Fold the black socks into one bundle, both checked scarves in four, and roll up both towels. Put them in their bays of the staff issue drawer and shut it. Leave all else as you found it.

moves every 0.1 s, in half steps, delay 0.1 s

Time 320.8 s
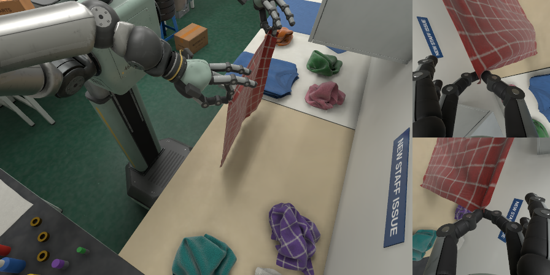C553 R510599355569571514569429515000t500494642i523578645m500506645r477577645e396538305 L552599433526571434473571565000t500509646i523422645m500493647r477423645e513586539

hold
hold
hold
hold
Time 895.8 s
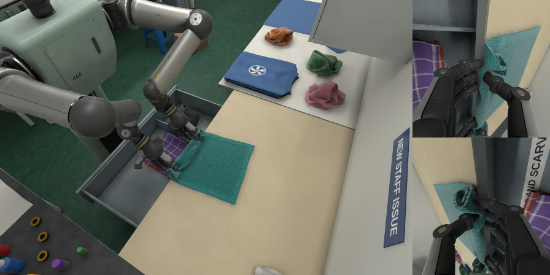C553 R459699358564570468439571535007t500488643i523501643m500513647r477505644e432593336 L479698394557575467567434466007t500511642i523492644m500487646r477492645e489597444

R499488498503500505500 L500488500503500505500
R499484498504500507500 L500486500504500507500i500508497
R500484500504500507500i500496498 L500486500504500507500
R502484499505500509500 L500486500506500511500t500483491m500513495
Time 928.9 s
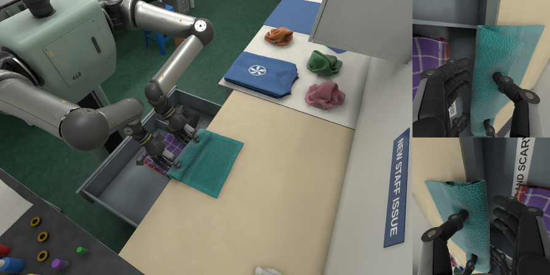C553 R458701363557577472433564538041t500469645i523528646m500528646r477528647e429596328 L477700393555577468569436465038t500529645i523473646m500473646r477473646e491608451

Rt500501500i500499500m500499500r500499500 Li500501500m500501500r500501500
Rt500506499i500497500m500498500r500497500 Lt500493499i500503500m500503500r500503500
Rt500511497i500495499m500495499r500495499 Lt500489497i500505499m500504499r500504499
Rt500513497i500494499m500494499r500494499 Lt500488497m500505499r500505499
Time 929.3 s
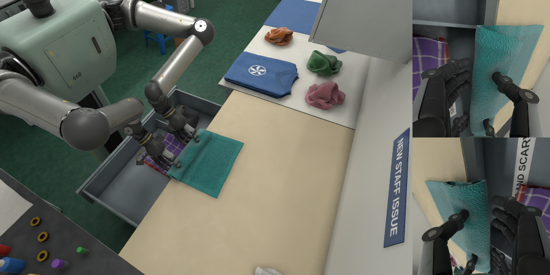C553 R458701363557578472432563538038t500470645i523526646m500526646r477526647e429596329 L477700393555577468569437465035t500527645i523476646m500475646r477475646e491608451

Rm500495499r500495499 Lt500489497i500505499m500505499r500505499
Rt500511497i500495499m500495499r500495499 Lt500488497i500504499m500505499r500504499
Rt500510498i500495499m500495499r500495499 Lt500489497i500504499r500504499
R498502501t500509498 Lt500489497i500504499m500503499
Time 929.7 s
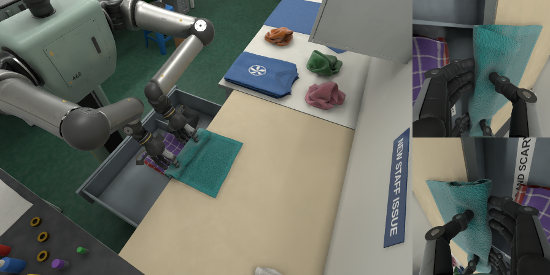C553 R458701363557577472432563538023t500479643i523520645m500520645r477520645e429596329 L477700393555577468569437465023t500522644i523481645m500481645r477480645e491607451

Rt500508498i500496499m500496499r500496499 Lt500490497m500503500r500503500
Rt500508498i500497500m500497500 Lt500490497i500503500r500503500
Ri500497500m500497500r500497500 Lm500502500
Rt500506499i500497500r500497500 Li500502500m500502500r500502500
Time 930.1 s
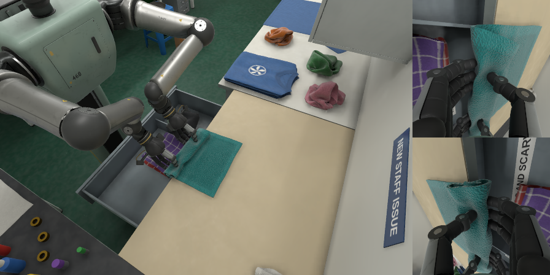C553 R458701363557577472432563538012t500486641i523516645m500516645r477516645e429596329 L477699393555577468569436465017t500518643i523485645m500483645r477484645e491607451

Rt500504500i500497500m500497500r500497500 Lt500491498i500502500m500502500r500502500
Rt500504500i500497500m500496500r500497500 Lm500502500
Ri500497500r500497500 Lt500490498m500502500r500502500
Rt500504499i500496499m500496499r500496499 Lt500490497i500502500m500502500r500502500
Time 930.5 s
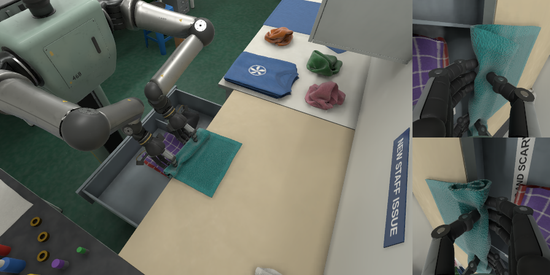C553 R458701363556578472432563538006t500490641i523512645m500514645r477512645e429596328 L477699393555577468569436465015t500517644i523487645m500485645r477486645e491607451

Rt500504499m500495499 Lm500503500r500502500
Rt500504499i500497499 Lt500489497i500502500r500502500
Rt500504499r500497500 Lm500503499
Ri500498500m500495499 Li500502500r500502500
Rt500505499i500498500 Lt500489496m500503499r500502499
Ri500497500m500494499 Lt500488496r500502499
Rt500506498m500494498r500497499
Rm500493498
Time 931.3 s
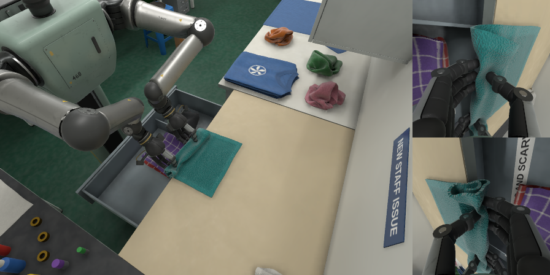C553 R458701363556578472432563538005t500491642i523509645m500513646r477510645e429596328 L477699393555577468569436465012t500517644i523489645m500487645r477488645e491607451

Rt500506498i500497499r500496499
Li500501499
Lm500503499
Rt500507497
Rm500492497 Li500501500
Ri500497499r500497499 Lr500502500
Rt500514493i500494498m500488496r500493497 L496506502t500481492i500505499m500507498r500506499
Rt500517491i500492497m500486495r500491496 L498504501t500478490i500506498m500509497r500507498e501488497
L500502500t500478490i500506498r500507498e500478491
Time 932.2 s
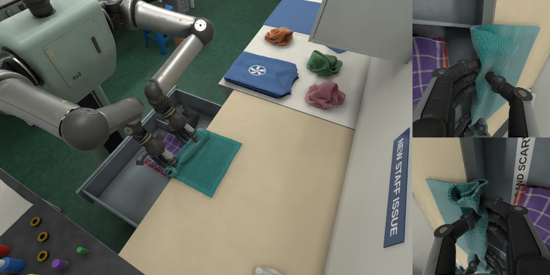C553 R458701363557578472432563538003t500492642i523506644m500513646r477507645e429596328 L477699393555577468569436465010t500515644i523491644m500488645r477491644e491607451

L498502501t500479490i500506498m500509497e500478491
R497496499t500516491r500493497 L498502501t500480490r500505498e501486497
Ri500495498m500485495 L499500503r500505498
R500498500500502500500 L501500502i500505498
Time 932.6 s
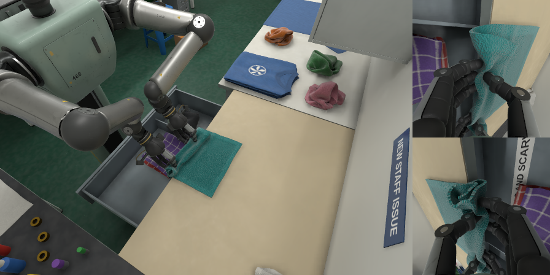C553 R458701363556578472432563538003t500493642i523504644m500513647r477506644e429596328 L477698392555577468569437465006t500512643i523493644m500488645r477492644e490603449

R502496499 Lt500481491m500510497r500506498
Rt500517491 L500500500502498504500
R501496497501500502500
R502494499 L501500502i500506498m500512496r500507497
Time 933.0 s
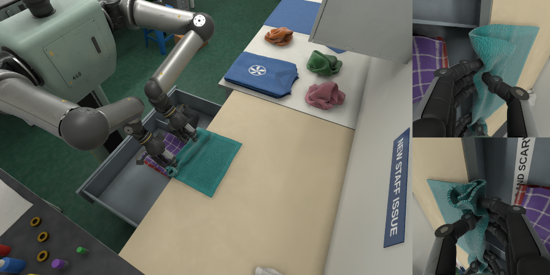C553 R458700363556578472432563538003t500493642i523503644m500514647r477506644e429595328 L477698392554578469570438465005t500509642i523493644m500487646r477492645e491602450

R504494498i500495498m500484494r500492497
R504494498 L500500500501500502500
R504494495500500500500
R504494495 Lt500482491
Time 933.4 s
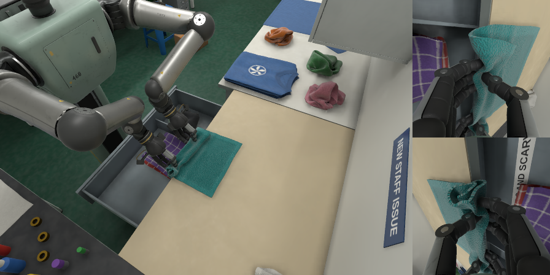C553 R459699362555579472431562539003t500493642i523503644m500514647r477506645e428594327 L478698392553579469570438465004t500509642i523494644m500487646r477492645e491602450

hold
hold
R502494499502500504500 L501496502504500503500i500507497m500513495r500508497
R502488499503500505500 L503490501506500506500
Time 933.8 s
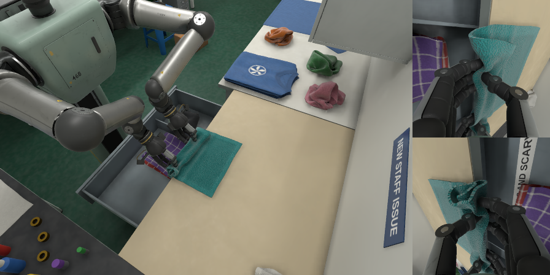C553 R459699362555579473431561539003t500493642i523503644m500514647r477506645e428593326 L478698392553579469571439464004t500509643i523494644m500487646r477492645e491601450

R502486499503500505500 L503488501504500507500
R502486499504500507500 L503488501504500507500
R502486499504500507500 L503488501504500507500
R501486497504500507500i500495498 L502488499504500507500
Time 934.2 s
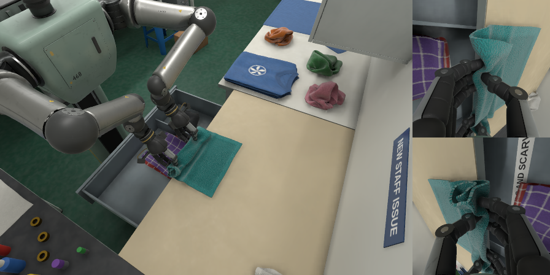C553 R460696362551583475428556540003t500493642i523503644m500514647r477505645e426590323 L478695392549583472573444462004t500508643i523494644m500487646r477492645e492599453

R501486497506500511500 L503488501507500512500m500514495
R503486496508500516500 L504486500508500516500
R504486495509500518500 L506488499509500518500
R508488494512500518500 L507488496509500518500
